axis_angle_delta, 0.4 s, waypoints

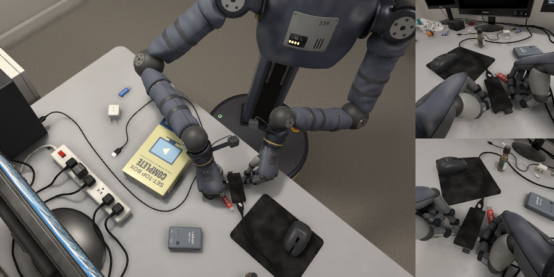R 469 -166 0, -30 33 -90, 94 25 -23, 0, tips 17 34 107, 19 55 108, 6 45 65, -10 42 58, -21 40 53. L 448 -99 14, 18 -48 -86, -94 -35 0, 0, tips 15 -44 124, 17 -54 126, 6 -45 63, -10 -43 57, -22 -42 52. Base. Camera 880 -230 1028, -48 0 -88, -14 99 7

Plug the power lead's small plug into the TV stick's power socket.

right position: -0.2 0.1 -0.1; rotation: -0.26 0.69 -0.67 7.0; gripper: 0.0; thumb: 0.1 0.4 -0.2; index: 0.1 -0.4 -0.2; middle: 0.0 0.0 0.0; ring: 0.0 0.0 0.0; little: 0.0 0.0 0.0
left position: 0.1 0.0 0.0; thumb: 0.0 -0.2 -0.1; index: 0.0 0.4 -0.1; middle: 0.0 0.0 0.1; ring: 0.0 0.0 0.1; little: 0.1 0.1 0.1
base: 0.0 0.0 0.0
